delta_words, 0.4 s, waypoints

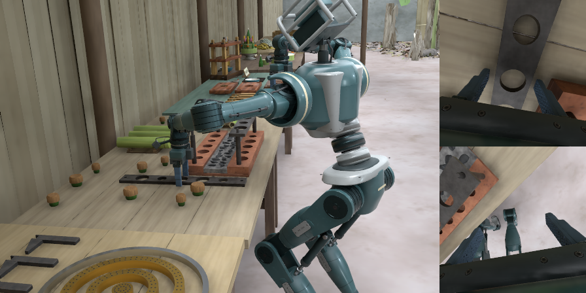R 255 380 2012, 0 100 0, 67 0 74, 110. L -164 596 1545, 0 100 0, 20 0 98, 79. Base. Camera 1350, -1 30 95, 100 5 0

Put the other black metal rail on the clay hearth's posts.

L right 0 tipaway 0 close 60 B500500500
